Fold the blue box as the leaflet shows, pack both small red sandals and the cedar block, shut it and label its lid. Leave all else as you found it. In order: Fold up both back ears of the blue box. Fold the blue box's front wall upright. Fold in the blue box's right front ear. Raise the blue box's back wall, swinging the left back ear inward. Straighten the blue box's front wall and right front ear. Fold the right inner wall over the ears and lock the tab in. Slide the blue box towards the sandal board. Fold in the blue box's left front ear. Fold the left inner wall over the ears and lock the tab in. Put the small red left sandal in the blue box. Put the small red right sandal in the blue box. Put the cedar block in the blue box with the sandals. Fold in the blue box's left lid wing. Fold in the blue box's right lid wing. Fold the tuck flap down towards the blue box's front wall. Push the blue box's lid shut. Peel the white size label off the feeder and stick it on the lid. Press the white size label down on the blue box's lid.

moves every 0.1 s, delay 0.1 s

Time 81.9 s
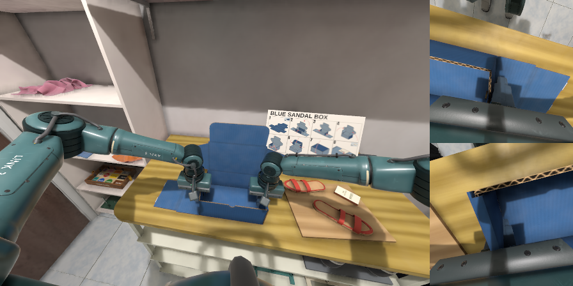C535 R548634330500600500401500516009e603550289 L490628334500600500401500514000e423542316 E509535

L529505492e525503507
L522507483
L515508479
L507506482
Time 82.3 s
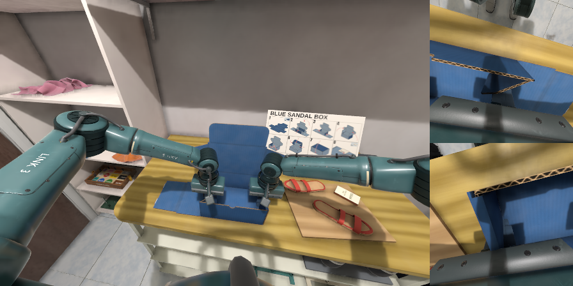C535 R548634330500600500401500515009e603550289 L499630329500600500401500514000e432543318 E509535

L502504488
L500502494
hold
hold
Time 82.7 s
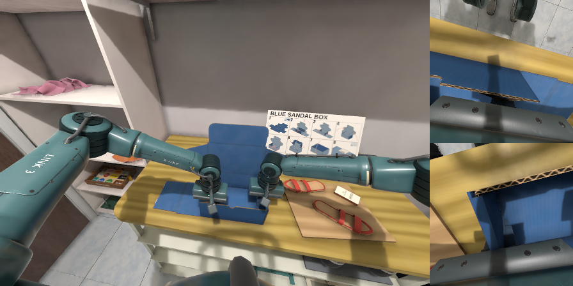C535 R548634330500600500401500514009e603550289 L500631325500600500401500514000e432544318 E509535

hold
L500494503
L499486507
L498473512
L495464515
